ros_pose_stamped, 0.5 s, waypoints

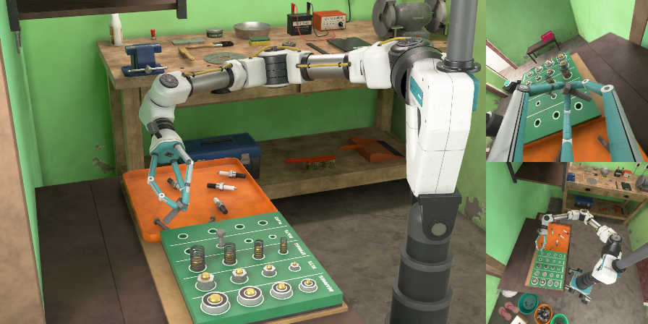R 576 39 132, -28 84 -47, 66 -19 -73, 14, tips 0 -13 199, 11 7 199, -12 8 199. Base. Camera 401 1334 825, 3 -91 -41, -100 -3 -1
pose: {position: {x: 0.5764, y: 0.0391, z: 0.1320}, orientation: {x: -0.767, y: -0.383, z: -0.071, w: 0.509}}
gripper: {position: 0.0141}
thumb: {thumb_x: 0.0000, thumb_y: -0.0129, thumb_z: 0.1987}
index: {index_x: 0.0113, index_y: 0.0066, index_z: 0.1988}
middle: {middle_x: -0.0121, middle_y: 0.0078, middle_z: 0.1987}
base: {forward: 0.0000, left: 0.0000, turn_left: 0.000}

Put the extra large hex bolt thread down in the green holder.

pose: {position: {x: 0.5625, y: 0.0820, z: 0.1309}, orientation: {x: -0.770, y: -0.216, z: 0.036, w: 0.599}}
gripper: {position: 0.0005}
thumb: {thumb_x: 0.0000, thumb_y: -0.0070, thumb_z: 0.1971}
index: {index_x: -0.0027, index_y: -0.0005, index_z: 0.1938}
middle: {middle_x: 0.0026, middle_y: 0.0027, middle_z: 0.1933}
base: {forward: 0.0001, left: -0.0001, turn_left: 0.000}
